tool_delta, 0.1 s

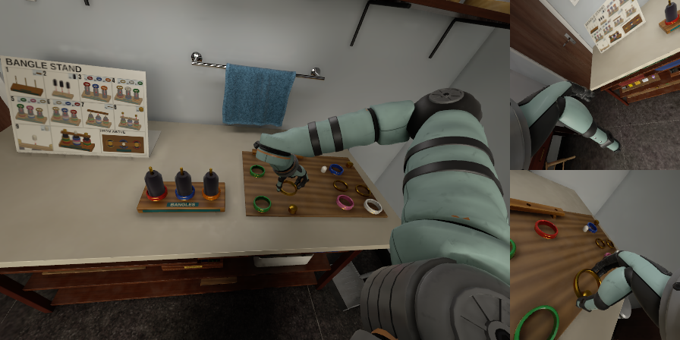R 165 427 422, -1 100 6, 92 -2 38, 52, tips 13 7 104, 18 71 105, 3 72 105. L -455 216 -145, 0 100 0, 59 0 -81, 81, tips 13 10 103, 18 -89 104, 3 -90 105. Base. Head -37 31. Camera 522, 9 66 74, 99 -14 0

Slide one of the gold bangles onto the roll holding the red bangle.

R518454481501499494485t503520498i499483498m500499499 L500500500500500500500 B500500500 E500500
